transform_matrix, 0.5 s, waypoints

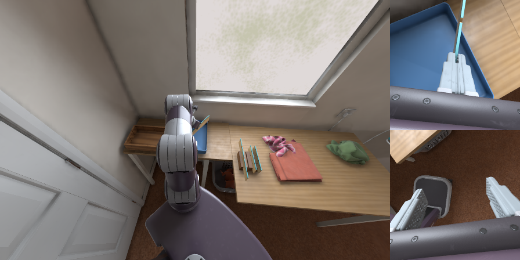R 244 -313 333, 36 14 -92, 30 -95 -2, 94. L 429 491 169, 59 8 -81, 12 -99 -1, 3. Base. Head 47 50. Camera -6 57 843, 44 47 -76, 73 -69 0
right matrix: 0.883 0.303 0.359 0.244 0.272 -0.953 0.136 -0.313 0.383 -0.022 -0.923 0.333; gripper: 0.094
left matrix: 0.801 0.120 0.586 0.429 0.092 -0.993 0.077 0.491 0.591 -0.008 -0.806 0.169; gripper: 0.003
base: 0.000 0.000 0.000
head: 0.815 0.867

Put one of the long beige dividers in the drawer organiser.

right matrix: 0.883 0.303 0.359 0.244 0.272 -0.953 0.136 -0.313 0.384 -0.023 -0.923 0.333
left matrix: 0.604 0.662 0.444 0.374 0.529 -0.750 0.398 0.578 0.596 -0.006 -0.803 0.164; gripper: 0.000
